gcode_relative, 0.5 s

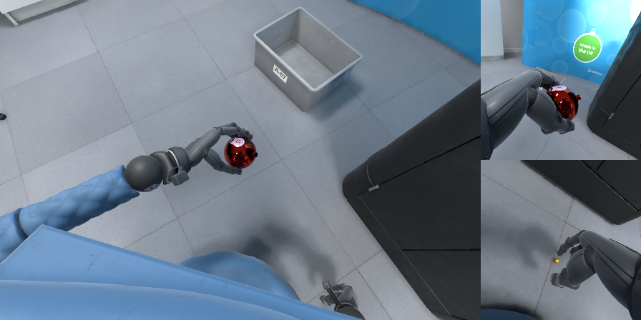R 236 -311 58, -17 28 -94, 51 -79 -33, 24, tips 17 22 123, 27 80 125, 6 44 75, -13 40 67. L 505 71 437, 11 -80 -59, -99 -2 -16, 71, tips 17 -7 124, 28 -94 125, 6 -95 125, -16 -89 121. Head 15 69. Camera 294 15 969, 35 9 -93, 26 -97 0

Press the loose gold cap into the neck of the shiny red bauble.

T1 G91 G1 X6.8 Y-5.9 Z-5.9 A-3.1 B-3.0 C0.6 S11.3
T1 M100 (thumb) 0.0 4.7 -0.3
T1 M100 (index) -1.0 -10.0 -0.1
T2 G91 G1 X0.0 Y0.0 Z0.0 A0.0 B0.0 C0.0 S56.2
